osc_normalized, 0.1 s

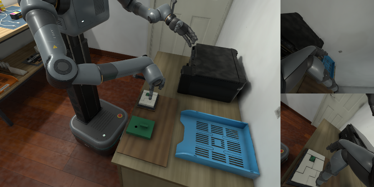R 490 10 93, 0 2 -100, -5 100 2, 96, tips 17 -13 122, 29 102 125, 6 104 124, -13 41 66. L 544 199 355, 45 -89 -10, -80 -45 41, 96, tips 17 13 122, 29 -106 123, 6 -107 125, -18 -107 121. Base. Camera 711 -608 718, -32 63 -71, 87 48 4

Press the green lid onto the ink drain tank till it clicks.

[0.002, -0.018, 0.005, 0.000, 0.000, 0.000, -0.94, -0.003, 0.033, 0.009, -0.003, -0.044, 0.011, 0.000, -0.059, 0.000, 0.000, 0.000, 0.000, 0.000, 0.000, 0.000, 0.000, 0.000, 0.000, -1.00, 0.000, 0.000, 0.000, 0.000, 0.000, 0.000, 0.000, 0.000, 0.000, 0.000, 0.000, 0.000, 0.000, 0.000, 0.000]
